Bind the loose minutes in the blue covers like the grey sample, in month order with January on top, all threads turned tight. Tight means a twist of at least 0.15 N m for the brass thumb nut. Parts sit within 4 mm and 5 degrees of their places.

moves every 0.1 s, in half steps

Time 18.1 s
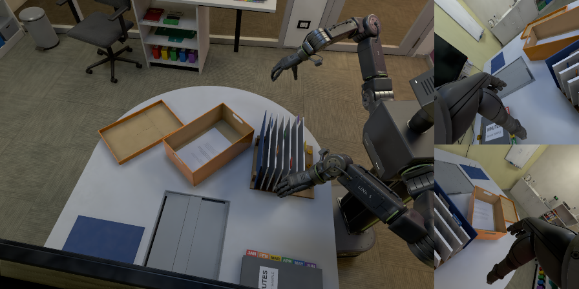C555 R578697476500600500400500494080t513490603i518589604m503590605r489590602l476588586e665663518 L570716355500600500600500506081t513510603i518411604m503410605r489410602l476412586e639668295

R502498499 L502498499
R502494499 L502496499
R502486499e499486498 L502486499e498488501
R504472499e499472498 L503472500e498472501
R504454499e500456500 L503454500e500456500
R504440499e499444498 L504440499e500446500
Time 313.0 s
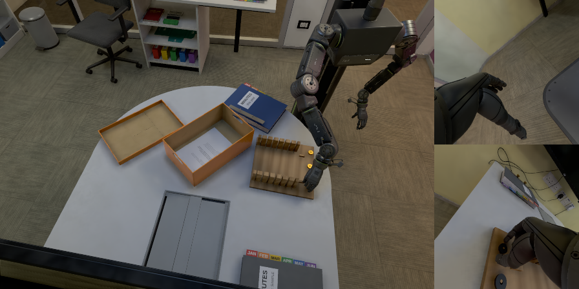C555 R614783389497600496449495414017t512519604i513560606m506536562r491533556l482533549e601706473 L744852544500600500491500600081t513510603i518411604m503410605r489410602l476412586e780745580

hold
R498498504
hold
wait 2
Rt501503500i500496500
Rt501505500i500494500
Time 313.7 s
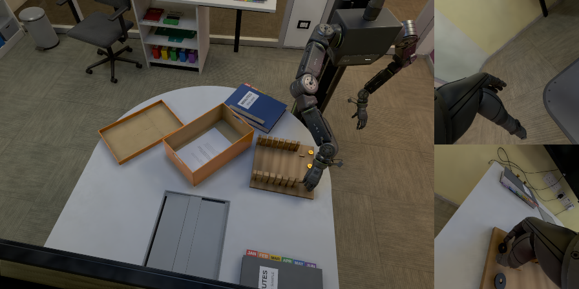C555 R614783389497600496449495414014t513520604i513558606m506536562r491533556l482533549e600706473 L744852544500600500491500600081t513510603i518411604m503410605r489410602l476412586e780745580

Rt500505500i500494500
Rt500504500i500494500
Rt500504500i501494500
Rt500504500i500498500
Rt500502499i501496498r500500499
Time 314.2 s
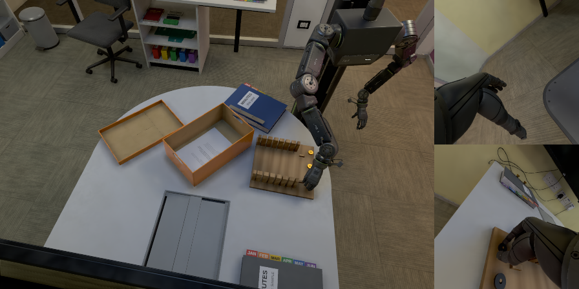C555 R614783389497600496449495414007t513524605i513553606m506536562r491533556l482533549e600706473 L744852544500600500491500600081t513510603i518411604m503410605r489410602l476412586e780745580

Rm500500499
R500494503i500496499r500501498l501500499
R502472506m500500498
R501444514502498499500
R496424544505490496500e431442525
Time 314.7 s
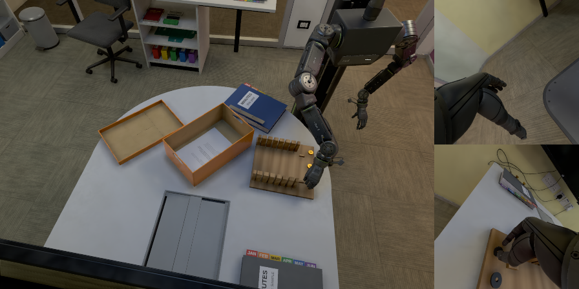C555 R614779390497600496450495414005t513526604i513550605m506536560r492534554l482533549e599704474 L744852544500600500491500600081t513510603i518411604m503410605r489410602l476412586e780745580

R489420577508484494500e405432543
R473430609506482495500r500500499
R466448610505484496500t500502501i501496501m500500503r500500502l500499502
R473470579
Rt500503500i501494499l500500501
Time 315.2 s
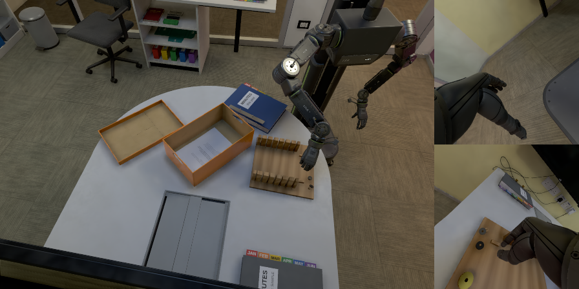C555 R610768407500600499458499409001t513527605i514546606m506536562r492534555l482532550e580694484 L744852544500600500491500600081t513510603i518411604m503410605r489410602l476412586e780745580

Rt500505500
Rt500505500i500497499
Rt500504500
Rt500501500i500501501
R503500500500494503500t500494500i499510500
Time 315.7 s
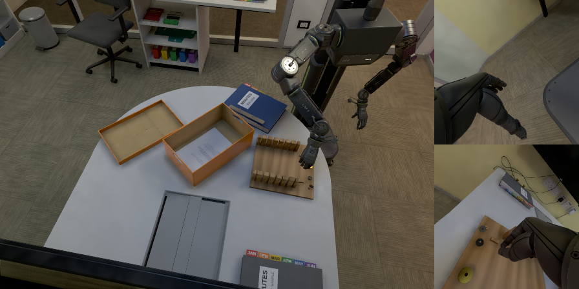C555 R609768408500600499459499409000t513531605i514544606m506536563r492534556l482533550e578693486 L744852544500600500491500600081t513510603i518411604m503410605r489410602l476412586e780745580

R506502495498486507500t500488500i499516500
R511504491497474512500t500488500i499515500
R516506488497466515500
R517508487495460519500
R519508485495456519500
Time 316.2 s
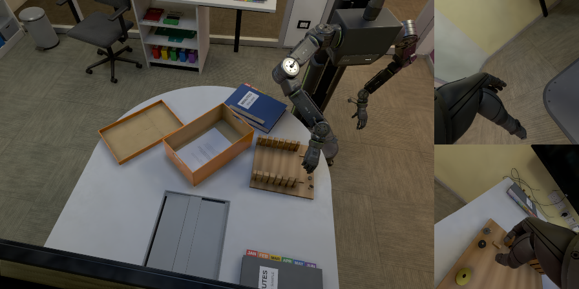C555 R612769405492600497477495403016t513519605i513560606m506536563r492534556l482533550e579694485 L744852544500600500491500600081t513510603i518411604m503410605r489410602l476412586e780745580

R519508485494454522500
R519508485496454521500
R519510485496454521500e515498486
R519510485496454521500
R521510484495454519500
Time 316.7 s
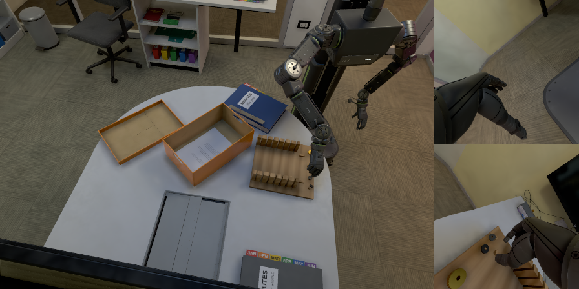C555 R615771402480597489508491401017t513519605i513560606m506536563r492534556l482533550e581694483 L744852544500600500491500600081t513510603i518411604m503410605r489410602l476412586e780745580

R519508485493454520500
R519510485494454522500
R519510485494454522500
R519510485496454521500
R517510487496454521500
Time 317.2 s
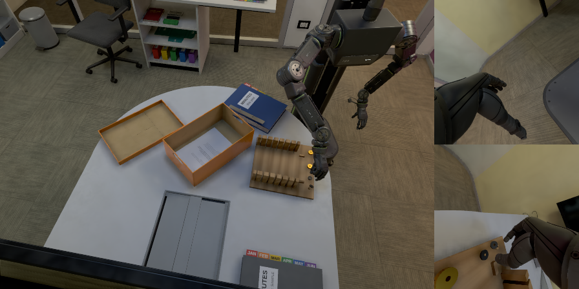C555 R618773398471593478540491409017t513519605i513560606m506536563r492534556l482533550e584694481 L744852544500600500491500600081t513510603i518411604m503410605r489410602l476412586e780745580

R519508485495454519500
R517508487495456519500
R514508489495462516500
R513506490497468515500
R508504494497478510500
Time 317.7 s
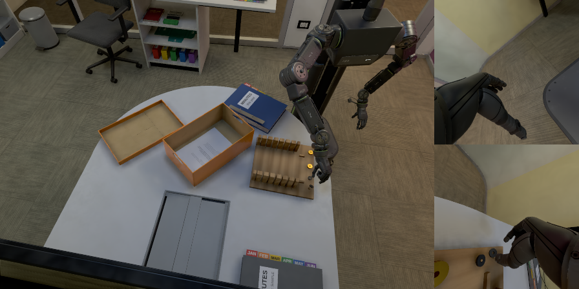C555 R621775395467589467563495423017t513519605i513560606m506536563r492534556l482533550e587694479 L744852544500600500491500600081t513510603i518411604m503410605r489410602l476412586e780745580

hold
hold
R501498502
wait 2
R493514498503496500500
R485528491504492499500
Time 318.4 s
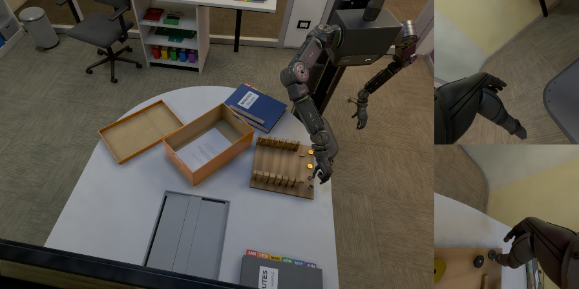C555 R621775395467588466566496425017t513519605i513560606m506536563r492534556l482533550e588694478 L744852544500600500491500600081t513510603i518411604m503410605r489410602l476412586e780745580

R479540486506488498500
R477542483506490498500
R481538485503492498500
R486530488
R491518495
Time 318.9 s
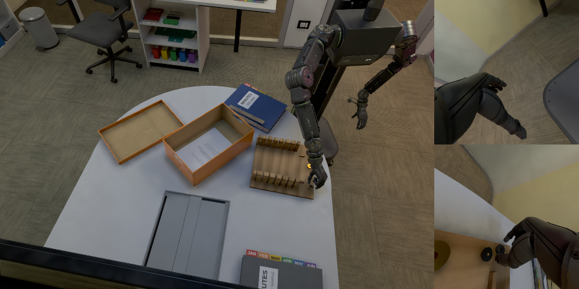C555 R618783392471590467571497429017t513519605i513560606m506536563r492534556l482533550e593696475 L744852544500600500491500600081t513510603i518411604m503410605r489410602l476412586e780745580

hold
hold
hold
hold
hold
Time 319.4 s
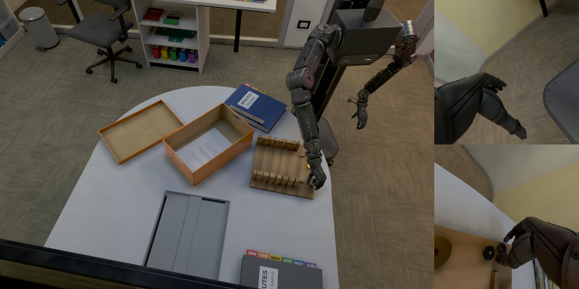C555 R617784391471590467571497430017t513519604i513560606m506536563r492534556l482533550e594697475 L744852544500600500491500600081t513510603i518411604m503410605r489410602l476412586e780745580

Rt500501500i500498500
Rt500506500i500494500
Ri500494500
Ri500493500
Rt501505500i500493500
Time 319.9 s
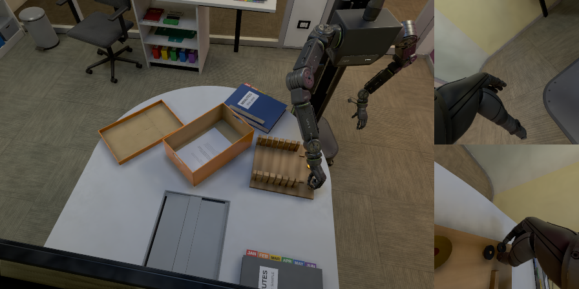C555 R617784391471590467571497429009t512523605i513554606m506536563r492534556l482533550e594697475 L744852544500600500491500600081t513510603i518411604m503410605r489410602l476412586e780745580

Rt501505500i500493500
Rt501503499i500496498m500500499
Ri501496498m500500498r500500499l500500499
Rr500500498
Rm500500498l500500498
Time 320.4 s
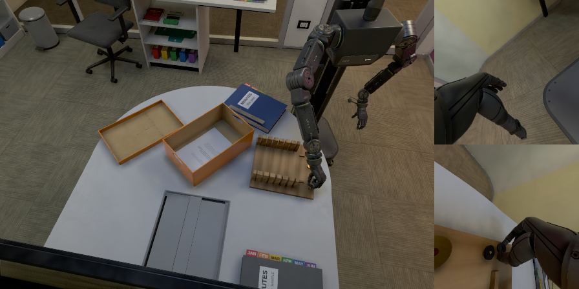C555 R617784391471590467571497429008t511523604i513551605m506537561r492534555l482533549e594697475 L744852544500600500491500600081t513510603i518411604m503410605r489410602l476412586e780745580

Ri500497499r500500498
hold
hold
R501492502
R502486503
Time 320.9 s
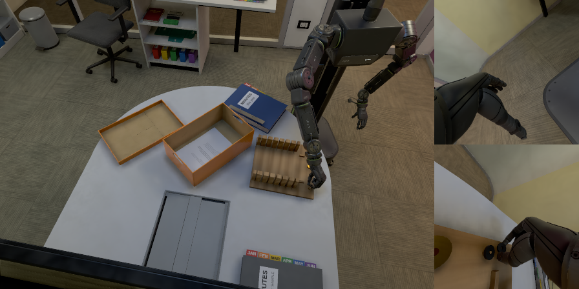C555 R617784391471590467571497429008t512523604i513551605m506537560r492534553l482533548e594697475 L744852544500600500491500600081t513510603i518411604m503410605r489410602l476412586e780745580

R504476505
R506470508
R507462509
R507456509e482474509
R503466508
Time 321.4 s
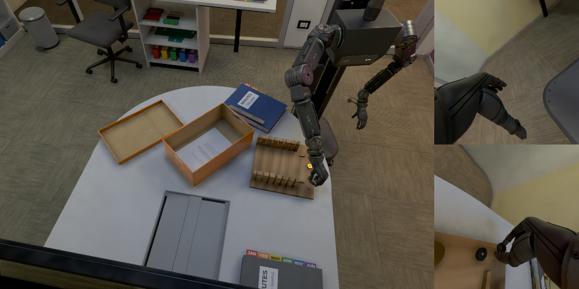C555 R618779392471590467571497429008t512523604i513551605m506537560r492534553l482533548e592693476 L744852544500600500491500600081t513510603i518411604m503410605r489410602l476412586e780745580

R502478506
hold
hold
hold
R499488516500510500500
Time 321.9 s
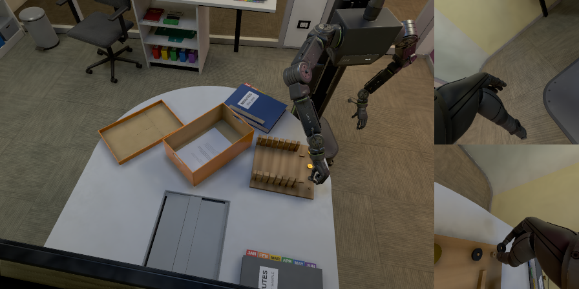C555 R619776393471590467571497429008t512523604i513551605m506537560r492534553l482533548e590691476 L744852544500600500491500600081t513510603i518411604m503410605r489410602l476412586e779745580

R494476535502520499500e453508534
R482462565503530498500
R467454591504536495500
R453454612504536495500
R443458622504536492500
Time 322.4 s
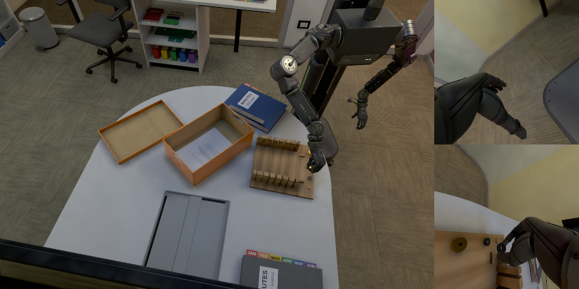C555 R613769407467591475555497417008t512523604i513551605m506537560r492534553l482533548e577692487 L744852544500600500491500600081t513510603i518411604m503410605r489410602l476412586e780745580

R435464629504532492500
R431470629505528491500
R429476631505526491500
R426478630505522491500
R425482629507522490500
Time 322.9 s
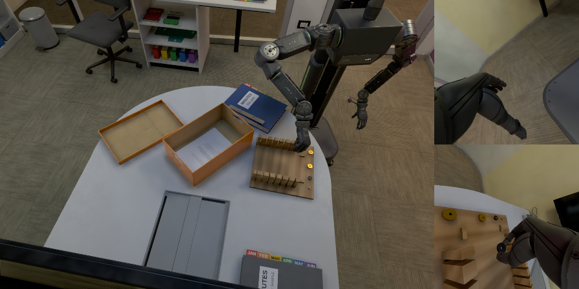C555 R600764432469594483539497408008t512523604i513551605m506537560r492534553l482533548e561691509 L744852544500600500491500600081t513510603i518411604m503410605r489410602l476412586e780745580

R422484628507520490500
R422488628507520490500
R419490628507518490500e477510667
R418492626506518488500
R418494626506516488500
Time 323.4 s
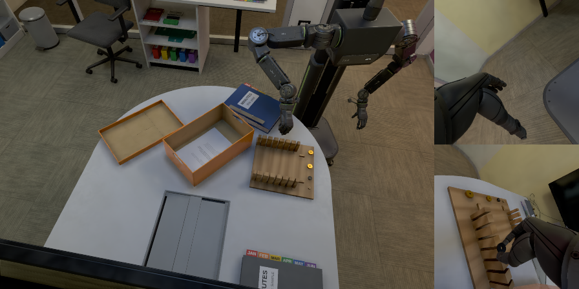C555 R584762456474596490527498404008t512523604i513551605m506537560r492534553l482533548e553692539 L744852544500600500491500600081t513510603i518411604m503410605r489410602l476412586e780745580

R417498625505516486500
R414500624505516486500
R412504621505518484500e535472640
R409510618507518482500e539456616
R406518611507518477500e532436581
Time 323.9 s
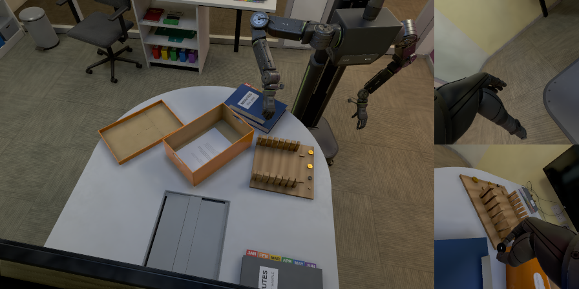C555 R567763480484599496516499401008t512523604i513551605m506537560r492534553l482533548e558690569 L744852544500600500491500600081t513510603i518411604m503410605r489410602l476412586e780745580

R406526598506518475500e522426541
R420532567505516474500e506438505
R438532535503514478500e496466485
R463522511502510486500
R481512502
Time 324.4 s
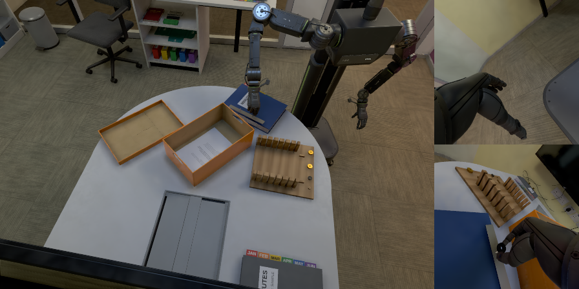C555 R555768490499600500507500400008t512523604i513551605m506537560r492534553l482533548e560680572 L744852544500600500491500600081t513510603i518411604m503410605r489410602l476412586e780745580

hold
hold
hold
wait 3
R503500500
R504502499
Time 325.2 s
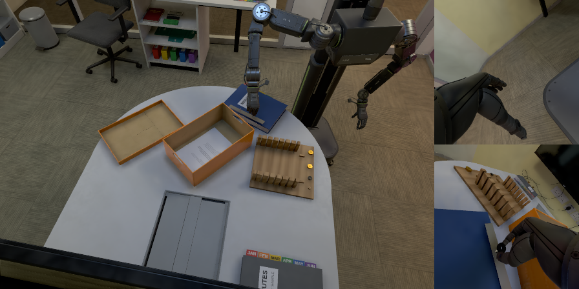C555 R555769491499600500506500400008t512523604i513551605m506537560r492534553l482533548e559680572 L744852544500600500491500600081t513510603i518411604m503410605r489410602l476412586e780745580

hold
hold
hold
hold
R499502498500500503500
R496506498499500506500
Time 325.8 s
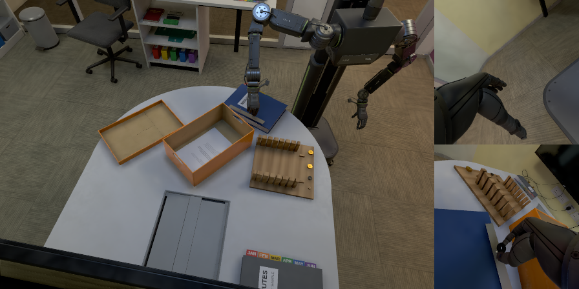C555 R555769490499600500506500400008t512523604i513551605m506537560r492534553l482533548e559680571 L744852544500600500491500600081t513510603i518411604m503410605r489410602l476412586e780745580

R496508498498500507500
R498508497498500507500
R498506497499500506500
R500504497
R500504497
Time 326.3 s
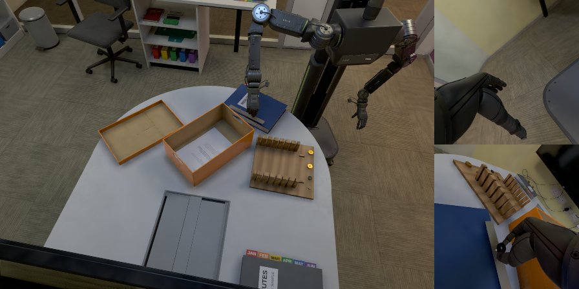C555 R554771490495600499506500400008t512523604i513551605m506537560r492534553l482533548e559680570 L744852544500600500491500600081t513510603i518411604m503410605r489410602l476412586e780745580

R500504497
hold
R499504498
hold
hold
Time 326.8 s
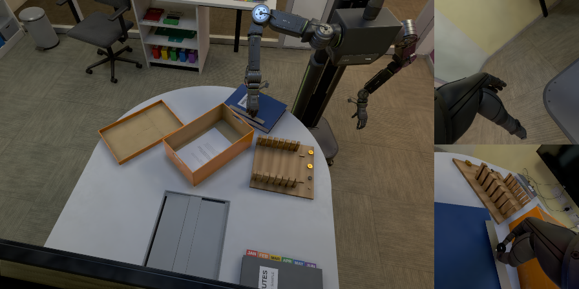C555 R554772490495600499506500400008t512523604i513551605m506537560r492534553l482533548e559680569 L744852544500600500491500600081t513510603i518411604m503410605r489410602l476412586e780745580

R503502500
hold
R503500500
hold
hold
R500512500501500502500
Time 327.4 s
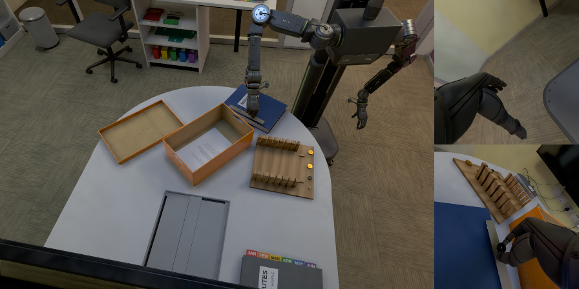C555 R554772490495600499506500400008t512523604i513551605m506537560r492534553l482533548e558681569 L744852544500600500491500600081t513510603i518411604m503410605r489410602l476412586e780745580

R500522500504500502500
R502522499
hold
hold
hold
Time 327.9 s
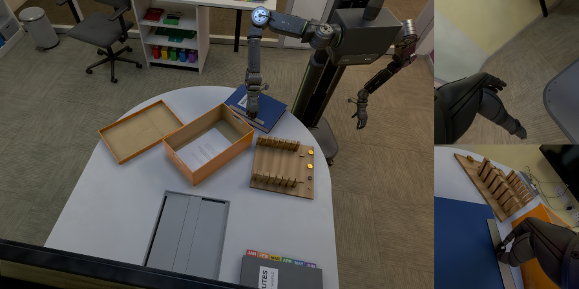C555 R554775490494600501506501400008t512523604i513551605m506537560r492534553l482533548e558682568 L744852544500600500491500600081t513510603i518411604m503410605r489410602l476412586e780745580

hold
Rt500503500i501498500m500500499
Rt500501500i500499500m500500499
Rt500499500i500501500m500500501
Rt500498500m500500501
Rt500498500i500502500
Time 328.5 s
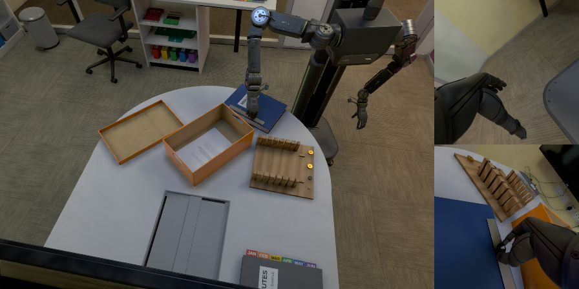C555 R554775490494600501506501400010t512522605i513552606m506537560r492534553l482533548e558682568 L744852544500600500491500600081t513510603i518411604m503410605r489410602l476412586e780745580

Rt500497500i499503500
Rt500496500i499507500r500500501
Rt501498500i500506500m500500501l500500501
Rt501500500r500500502
Rm499500501l500500501
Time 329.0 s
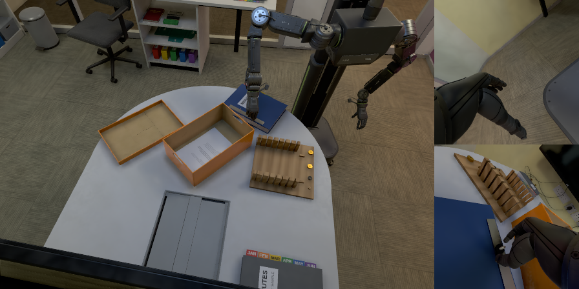C555 R554775490494600501506501400017t512519605i513559606m506537561r492534554l482533549e558682568 L744852544500600500491500600081t513510603i518411604m503410605r489410602l476412586e780745580

R502496499l501500501
R503474498502500499500m500500501r500500501
R510448490502502496500m500500501
R529436462501508492500l500500501
R553440431501514489500
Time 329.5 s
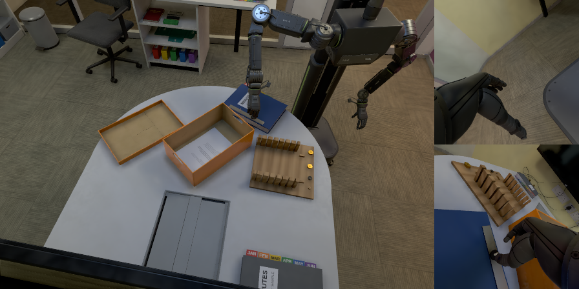C555 R556768487496600502504502400016t513519605i513559606m505537562r492534556l482533550e558680569 L744852544500600500491500600081t513510603i518411604m503410605r489410602l476412586e779745580

R572454404500518490500
R583466388501516494500
R587476380499514498500e473552410
R589484376498512501500e476544390
R589488376497510500500e485536375
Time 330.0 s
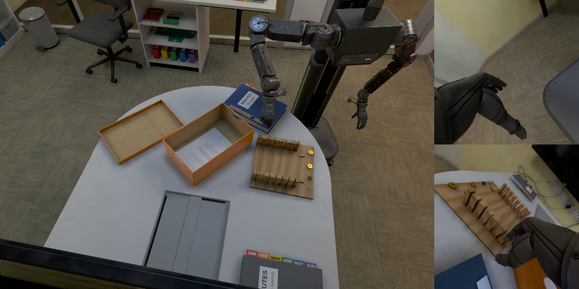C555 R572763466500600503495503400016t513519605i513559606m505537562r492534556l482533550e554687556 L744852544500600500491500600081t513510603i518411604m503410605r489410602l476412586e780745580

R589492376497510500500e491528361
R589496376497510500500
R590500378498508501500
R590500378498508501500
R590502378
